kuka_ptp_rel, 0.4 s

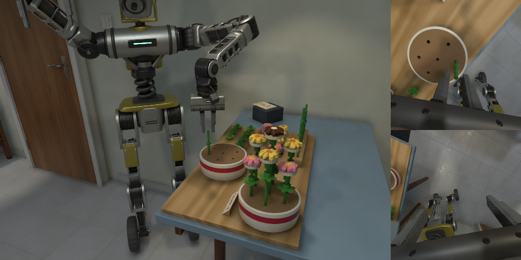R joints -25 141 52 81 -46 108 -148, 401 -268 552, 0 0 -100, 0 -100 0, 110. L joints 103 36 -118 91 -80 70 39, 484 185 188, 0 0 -100, -21 -98 0, 22. Torso joints 474. Base. Camera 1354 -16 572, -90 16 -40, 19 98 -4

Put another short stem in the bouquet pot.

L: PTP_REL {A1 4.57, A2 9.56, A3 0.48, A4 4.48, A5 0.34, A6 4.44, A7 -4.36}
